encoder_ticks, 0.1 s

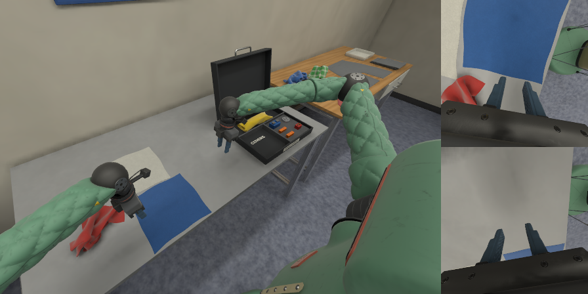R joints 109 56 -110 120 -80 76 -29, 666 -237 136, 0 11 -99, -100 1 0, 40. L joints 97 58 -96 127 -85 80 -21, 607 197 131, 0 -14 -99, -100 1 0, 33. Torso joints 597. Base. Camera 181 222 772, 54 -49 -69, -64 -76 4
3285,2689,798,3410,1134,2911,1720,40,3149,2705,958,3498,1086,2959,1804,33,597,0,0,2048

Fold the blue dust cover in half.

3272,2637,811,3423,1130,2893,1784,40,3146,2702,957,3489,1085,2959,1798,36,596,0,0,2048
